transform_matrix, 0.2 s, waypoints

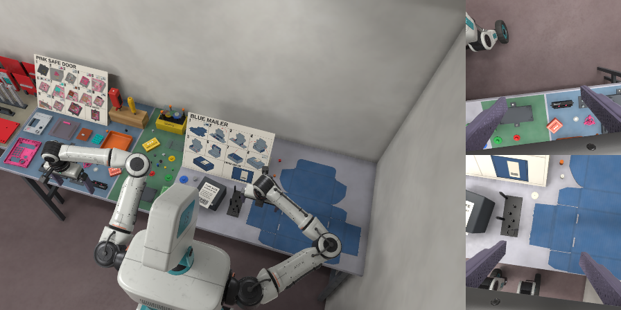R 459 -195 211, 18 2 -98, -2 -100 -2, 128. L 292 536 291, 0 0 -100, 0 100 0, 128. Base. Camera -258 -249 1696, 52 13 -84, 27 -96 2
right matrix: 0.983 -0.019 0.181 0.459 -0.023 -1.000 0.021 -0.195 0.181 -0.025 -0.983 0.211; gripper: 0.128
left matrix: -1.000 0.000 0.000 0.292 0.000 1.000 0.000 0.536 0.000 0.000 -1.000 0.291; gripper: 0.128
base: 0.000 0.000 0.000

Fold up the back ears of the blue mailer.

right matrix: 0.990 0.002 0.142 0.448 0.002 -1.000 -0.002 -0.202 0.142 0.002 -0.990 0.213
